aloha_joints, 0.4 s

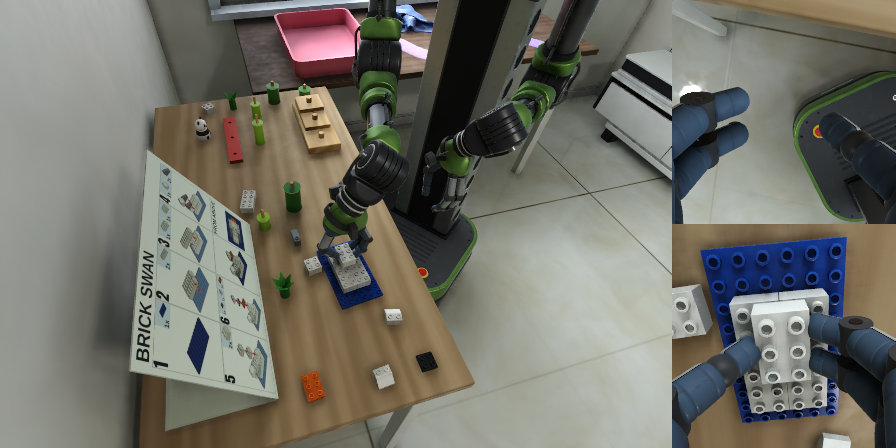R joints -34 28 66 -34 -78 -113, 587 60 802, -5 2 -100, -86 50 5, 25, tips 0 -22 144, 12 21 146, -12 20 146. L joints 0 -21 126 40 -109 65, 347 144 830, 27 -8 -96, -52 -85 -8, 42, tips 0 30 146, 12 -29 147, -12 -29 147. Torso joints 616. Base. Camera 995 325 1464, -53 -38 -76, -61 80 2
[0.000, -0.364, 2.207, 0.700, -1.908, 1.133, 0.33, 0.000, 0.030, 0.146, 0.012, -0.029, 0.147, -0.012, -0.029, 0.147, -0.601, 0.484, 1.152, -0.597, -1.369, -1.973, 0.20, 0.000, -0.022, 0.144, 0.012, 0.021, 0.146, -0.012, 0.020, 0.146, 0.616, 0.000, 0.000, 0.000]

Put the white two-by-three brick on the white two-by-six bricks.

[0.000, -0.363, 2.207, 0.700, -1.908, 1.134, 0.34, 0.000, 0.030, 0.146, 0.012, -0.029, 0.147, -0.012, -0.029, 0.147, -0.601, 0.487, 1.156, -0.597, -1.383, -1.982, 0.21, 0.000, -0.024, 0.144, 0.012, 0.022, 0.146, -0.012, 0.022, 0.146, 0.616, 0.000, 0.000, 0.000]
